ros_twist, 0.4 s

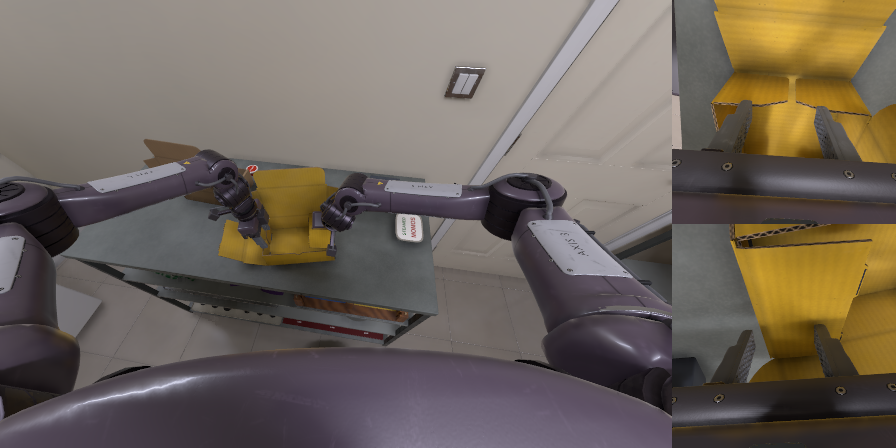R 549 23 99, 46 17 -87, -7 99 15, 57. L 518 227 84, -2 -14 -99, 100 6 -2, 60. Base. Head -1 55. Camera 128 0 707, 57 -1 -82, -1 -100 0

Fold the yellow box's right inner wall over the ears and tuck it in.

right_twist: {linear: {x: 0.000, y: 0.004, z: -0.084}, angular: {x: -0.28, y: -0.02, z: -0.01}}
right_gripper: {position: 0.057}
left_twist: {linear: {x: 0.000, y: 0.000, z: 0.000}, angular: {x: 0.00, y: 0.00, z: 0.00}}
left_gripper: {position: 0.060}
cmd_vel: {linear: {x: 0.000, y: 0.000}, angular: {z: 0.000}}
head: {pan: 0.00, tilt: 0.00}
